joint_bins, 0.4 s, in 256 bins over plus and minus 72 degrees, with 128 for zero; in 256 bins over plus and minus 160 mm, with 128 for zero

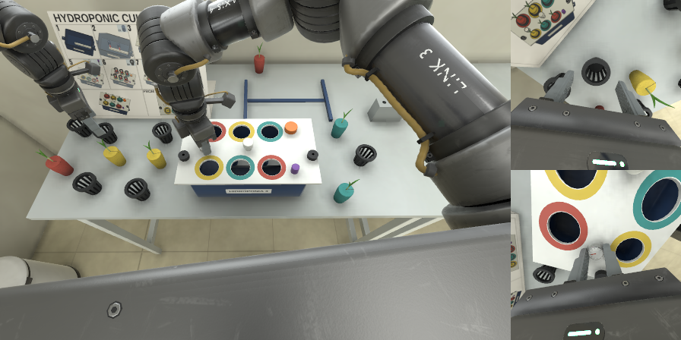R joints 104 -16 -115 81 -64 18 71, 477 85 956, 0 0 -100, -90 -44 0, 27. L joints 101 35 -125 68 -67 18 -117, 615 404 935, 0 1 -100, -88 -47 0, 75. Torso joints 766. Base. Camera 116 -8 1445, 49 -6 -87, -12 -99 0

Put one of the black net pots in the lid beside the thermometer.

128 128 128 128 128 128 128 91 127 128 128 127 129 128 128 174 128 128 128 128
